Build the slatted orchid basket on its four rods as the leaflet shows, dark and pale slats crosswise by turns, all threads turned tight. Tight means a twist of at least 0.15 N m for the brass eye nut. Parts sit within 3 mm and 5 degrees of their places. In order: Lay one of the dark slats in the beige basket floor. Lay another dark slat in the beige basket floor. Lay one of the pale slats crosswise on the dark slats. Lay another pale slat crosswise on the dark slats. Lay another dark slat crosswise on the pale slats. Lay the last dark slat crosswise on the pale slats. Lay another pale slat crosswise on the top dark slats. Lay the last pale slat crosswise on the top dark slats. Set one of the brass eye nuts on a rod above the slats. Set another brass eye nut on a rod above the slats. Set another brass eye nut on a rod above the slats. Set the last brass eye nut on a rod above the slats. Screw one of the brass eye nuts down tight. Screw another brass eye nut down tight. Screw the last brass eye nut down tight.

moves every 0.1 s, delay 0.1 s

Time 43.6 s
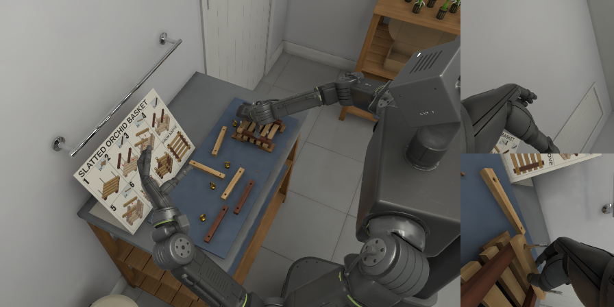C553 R518785506520585548410497543005t513528604i513553605m506537553r491534548l482534543e601720479 L467676375537484592590530469081t513510603i518411604m503411605r489410602l476412586e527734301

Rt500504499i500496499
Rt500499500i500501500r500499500l500499500
R501498500t500499500i500501500r500499500l500499500
R501489500t500498500i500502500
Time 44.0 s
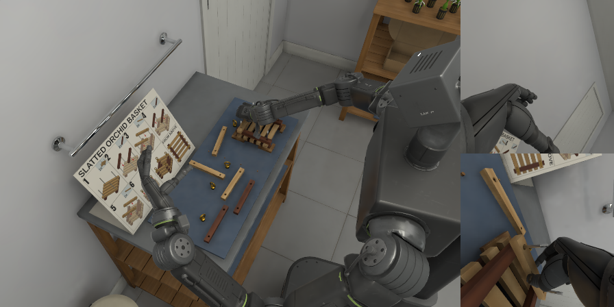C553 R518785506520585548410497543007t513526605i513554605m506537553r491534548l482534543e601721479 L467676375537484592590530469081t513510603i518411604m503411605r489410602l476412586e527734301

R501476499500499500500t500498500i500502500
R499458497500497500500t500493500i500506500m500500501r500500501l501500501
R496447492499494500500t500489500i500509500m500499505r500499502l501499502
R488455480499484500500i500507500m500500505r500500504l501499504
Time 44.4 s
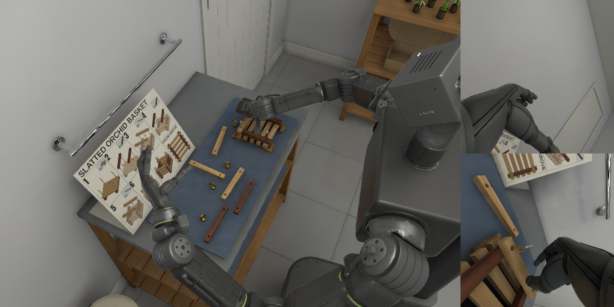C553 R517777506519585548409497542014t513522605i513559605m506537554r492534548l482533544e602718481 L467676375537484592590530469081t513510603i518411604m503411605r489410602l476412586e527734301

R479472467498474500500m500500505
R473491458498466501500m500500505r500500503e496493503
R470504454498463501500l500500501e492498500
R470511453497462501500r500500502l500500502
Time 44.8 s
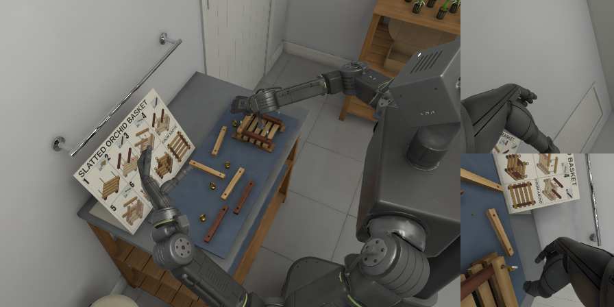C553 R510768496505586550401497514024t513514605i513564605m506537561r492533552l482533547e604713484 L467676375537484592590530469081t513510603i518411604m503411605r489410602l476412586e527734301

R470514453497462500500r500500502
R470514454497461500500
R469515454497461500500r500500502l500500501
R469515453497461500500
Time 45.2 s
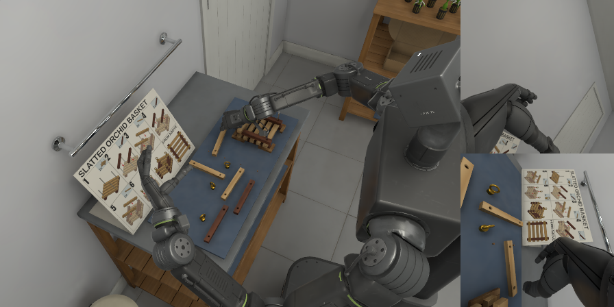C553 R499773480484588545404498471024t513514605i513564605m506537562r492533554l482532549e599713483 L467676375537484592590530469081t513510603i518411604m503411605r489410602l476412586e527734301

R469515453497461500500
R469514455497462500500
R469514457498463499500
R470518461498466500500
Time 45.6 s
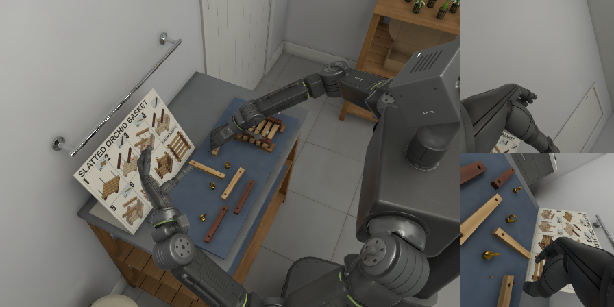C553 R488778465468589532426498433024t513514605i513564605m506537562r492533556l482532550e588711481 L467676375537484592590530469081t513510603i518411604m503411605r489410602l476412586e527734301

R473523465498469500500
R482525474498479501500
R491524484499488501500
R498517493
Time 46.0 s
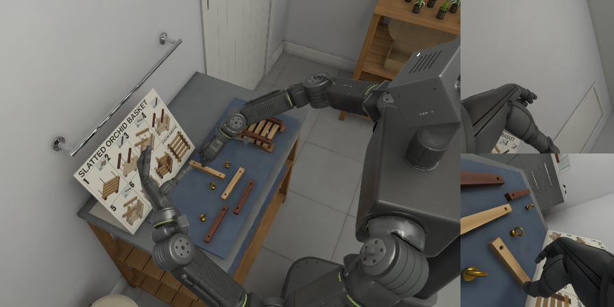C553 R479786454461590519451497413024t513514605i513564605m506537562r492533556l482532550e574715472 L467676375537484592590530469081t513510603i518411604m503411605r489410602l476412586e527734301

hold
hold
R501500499500500500500
R501500499
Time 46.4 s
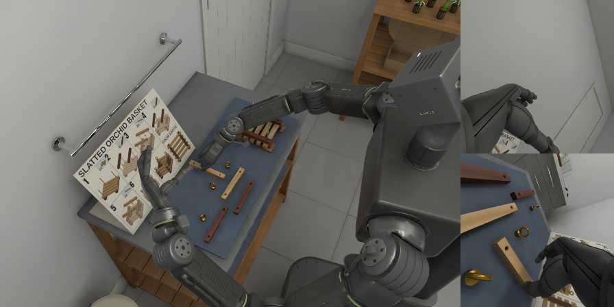C553 R479790453460590518453496412024t513514605i513564605m506537562r492533556l482532550e573718469 L467676375537484592590530469081t513510603i518411604m503411605r489410602l476412586e527734301

hold
hold
hold
R502507500t500505500i500495500
R502516501500499500500
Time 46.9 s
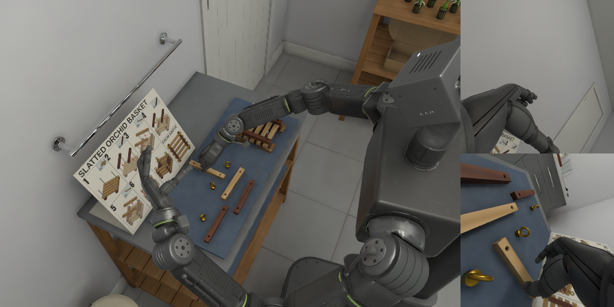C553 R479790453460590518453496412024t513514605i513564605m506537562r492533556l482532550e573719469 L467676375537484592590530469081t513510603i518411604m503411605r489410602l476412586e527734301

R502520500t500505500i500495500
R502517500t500505500i500495500
R502510499t500505500i500495500
Ri500495500
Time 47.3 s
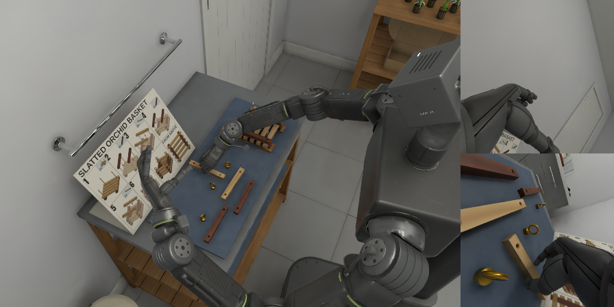C553 R479796453460590517454496411014t513520605i513558605m506537562r492533556l482532550e572722465 L467676375537484592590530469081t513510603i518411604m503411605r489410602l476412586e527734301

Rt499505500i500495500
Rt499505500i500495500
Rt500505500i501495500
Rt500503499i500497499
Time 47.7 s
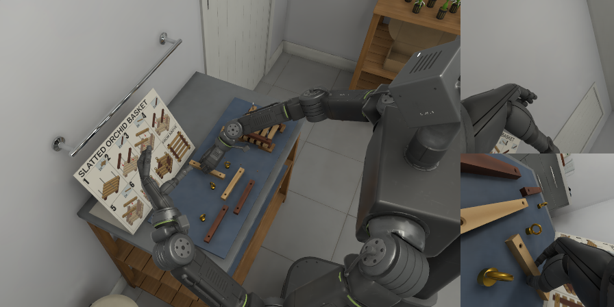C553 R480797453460590517454496411007t512525605i513553606m506537562r492533556l482532550e572723464 L467676375537484592590530469081t513510603i518411604m503411605r489410602l476412586e527734301

Rt501508497i501492497m500500499r500501499l500501499
R500497500t502514495i502487495m500500497r500500497l501500498
R500488500t502515495i503485495
R502476501500501500500m500500497r500500498l501500498
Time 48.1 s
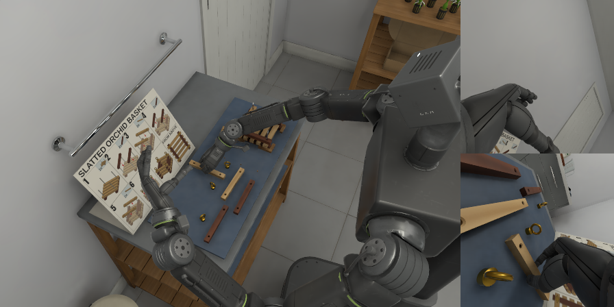C553 R479797453460590517454496411006t513526604i513551605m506537560r492534554l482533548e571723464 L467676375537484592590530469081t513510603i518411604m503411605r489410602l476412586e527734301

R508460505501505500500i502486495m500500497r500500498l501500498e514472531
R517449510501511500500r500500498
R531452518500520500500m500500497r500500498l500500498e535458545
R543462523499528500500e548471538
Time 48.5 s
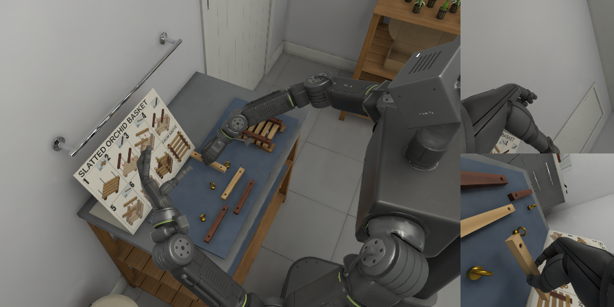C553 R484782457462590523444498417006t513526604i513551605m506537557r492533551l483533546e578711477 L467676375537484592590530469081t513510603i518411604m503411605r489410602l476412586e527734301

R551471527498534500500m500500497r500500498l500500498
R552475529499537501500
R552477532500538501500
R552478535500538501500m500501498r500501498l500501499
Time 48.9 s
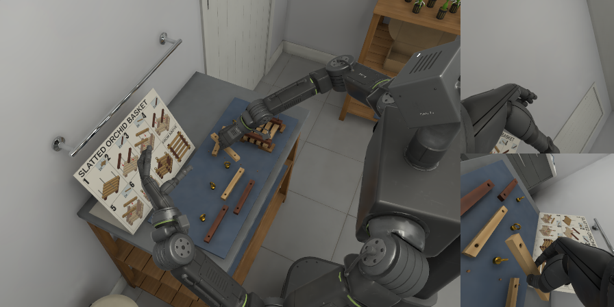C553 R501774466474590534417497445006t513526604i513551605m506537554r492533549l482533544e598708485 L467676375537484592590530469081t513510603i518411604m503411605r489410602l476412586e527734301

R552478536501539501500
R552479536501539501500
R552479535501539500500
R552480535501539500500
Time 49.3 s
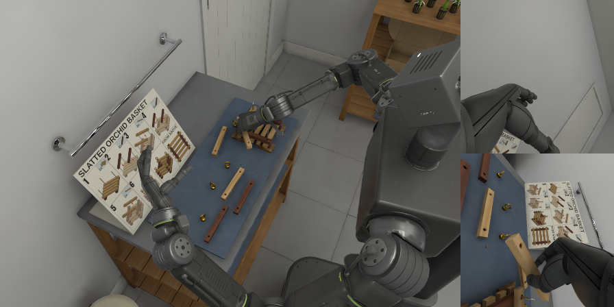C553 R516768477488590542402496480006t513526604i513551605m506538552r492534548l482534543e610705487 L467676375537484592590530469081t513510603i518411604m503411605r489410602l476412586e527734301

R553481535501539500500
R552484535501538500500r499501499l500501499
R548497532500534499500
R541513527501529499500
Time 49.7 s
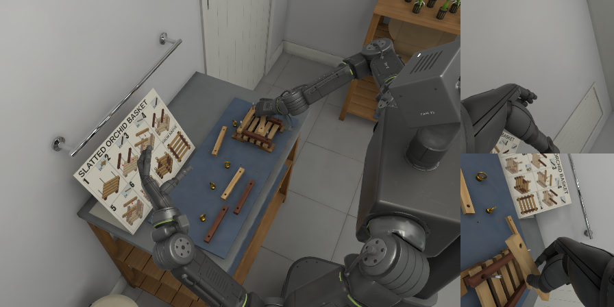C553 R534762489506590543403496523006t513526604i513551605m506538552r492535548l482534543e619697489 L467676375537484592590530469081t513510603i518411604m503411605r489410602l476412586e527734301

R528524518501520499500
R516527510501512499500
R507520504
R503511500
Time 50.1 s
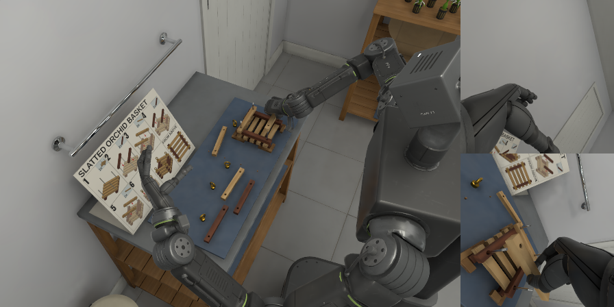C553 R543769494516590540410497544006t513526604i513551605m506538552r491535547l482535543e622696489 L467676376537484592590530469081t513510603i518411604m503411605r489410602l476412586e527734301

hold
hold
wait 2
R500501500
R499503499501499501500
